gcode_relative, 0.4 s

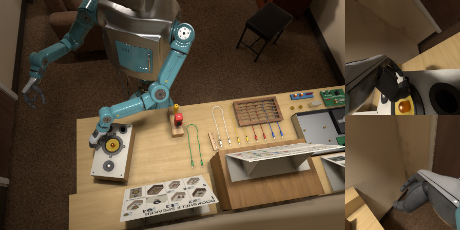R 498 -391 1127, 55 54 -64, 70 -71 0, 20, tips 15 22 124, 16 71 125, 6 43 74. L 573 -54 977, 15 21 -97, -82 57 0, 8, tips 18 -30 107, 18 -62 108, 7 -44 70. Base. Camera 805 370 2238, -38 -7 -92, -28 96 4

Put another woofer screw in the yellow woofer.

T1 G91 G1 X0.0 Y0.0 Z0.0 A0.0 B0.0 C0.0 S19.8
T2 G91 G1 X-0.1 Y5.8 Z17.6 A0.0 B0.0 C0.0 S7.9
T2 M100 (thumb) -1.0 0.3 0.2
T2 M100 (index) 0.3 0.4 -1.0
T2 M100 (middle) -0.1 0.1 1.2
